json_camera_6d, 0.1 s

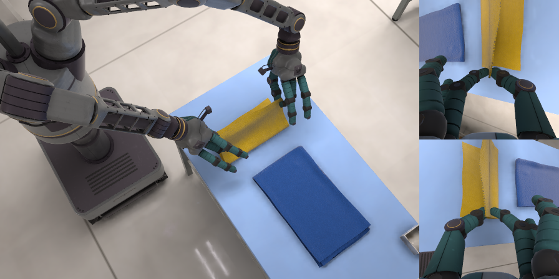R 41 7 1616, 63 18 76, 52 63 -58, 0, tips 0 -14 233, 37 124 232, 0 14 235, -37 124 232. L 291 -162 1658, 1 74 67, -49 -58 65, 0, tips 0 17 232, 37 -124 232, 0 -11 235, -37 -124 232. Camera 2396, -5 -37 -93
{"right": {"position": [0.041, 0.007, 1.616], "rotation": [0.579, -0.757, -0.302, 0.521, 0.629, -0.577], "gripper": 0.000, "thumb": [0.000, -0.014, 0.233], "index": [0.037, 0.124, 0.232], "middle": [0.000, 0.014, 0.235], "ring": [-0.037, 0.124, 0.232]}, "left": {"position": [0.291, -0.162, 1.658], "rotation": [-0.871, 0.338, -0.357, -0.492, -0.580, 0.649], "gripper": 0.000, "thumb": [0.000, 0.017, 0.232], "index": [0.037, -0.124, 0.232], "middle": [0.000, -0.011, 0.235], "ring": [-0.037, -0.124, 0.232]}}

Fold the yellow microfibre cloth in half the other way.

{"right": {"position": [0.035, 0.002, 1.634], "rotation": [0.566, -0.773, -0.288, 0.517, 0.605, -0.606], "gripper": 0.000, "thumb": [0.000, 0.005, 0.224], "index": [0.037, 0.124, 0.232], "middle": [0.000, -0.013, 0.223], "ring": [-0.037, 0.125, 0.232]}, "left": {"position": [0.283, -0.167, 1.677], "rotation": [-0.873, 0.335, -0.354, -0.487, -0.569, 0.663], "gripper": 0.000, "thumb": [0.000, 0.000, 0.225], "index": [0.037, -0.125, 0.232], "middle": [0.000, 0.016, 0.222], "ring": [-0.037, -0.124, 0.232]}}
